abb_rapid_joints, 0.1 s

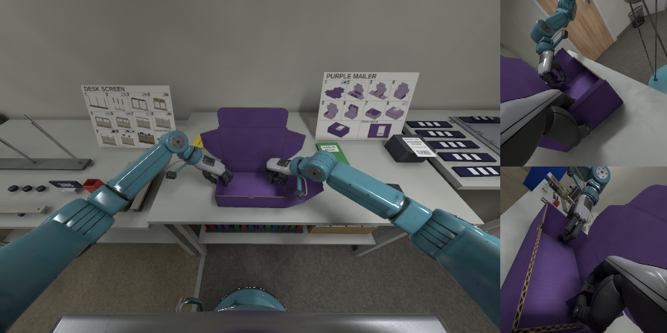R joints 49 35 -59 96 50 -43 -4, 533 -82 37, 19 10 -98, 58 79 19, 0, tips 16 34 107, 20 48 108, 7 46 60. L joints 51 26 -44 76 77 -76 -62, 513 124 31, 1 0 -100, 0 100 0, 10, tips 17 -50 119, 22 -73 126, 4 -76 124. Torso joints 288. Base. Head 0 50. Camera 150 0 559, 64 0 -76, 0 -100 0
T_ROB_R: MoveAbsJ [48.7,34.6,-59.2,96.0,49.7,-43.3,-4.4], vmax, fine, tool0;
T_ROB_R: g_MoveTo 0.0;
T_ROB_R: Set_thumb [16.2,33.8,107.3];
T_ROB_R: Set_index [19.7,47.6,107.6];
T_ROB_R: Set_middle [6.8,45.6,60.1];
T_ROB_L: MoveAbsJ [51.1,25.9,-44.4,76.4,77.1,-76.4,-61.7], vmax, fine, tool0;
T_ROB_L: g_MoveTo 9.5;
T_ROB_L: Set_thumb [17.4,-49.8,118.5];
T_ROB_L: Set_index [21.7,-73.1,125.7];
T_ROB_L: Set_middle [4.4,-75.6,123.7];
Set_torso [288.5];
Set_base [0.0,0.0,0.0];
Set_head [0.1,50.0];

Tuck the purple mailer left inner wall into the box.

T_ROB_R: MoveAbsJ [51.6,36.5,-57.1,101.3,52.5,-48.1,-1.9], vmax, fine, tool0;
T_ROB_R: Set_thumb [16.2,32.8,107.3];
T_ROB_R: Set_index [19.8,48.6,107.6];
T_ROB_R: Set_middle [6.9,45.6,60.4];
T_ROB_L: MoveAbsJ [50.9,25.8,-44.6,76.4,76.6,-76.2,-61.4], vmax, fine, tool0;
T_ROB_L: g_MoveTo 0.2;
T_ROB_L: Set_thumb [19.4,-67.8,108.5];
T_ROB_L: Set_index [20.6,-52.1,119.7];
T_ROB_L: Set_middle [4.4,-72.6,123.7];
Set_head [0.2,50.0];
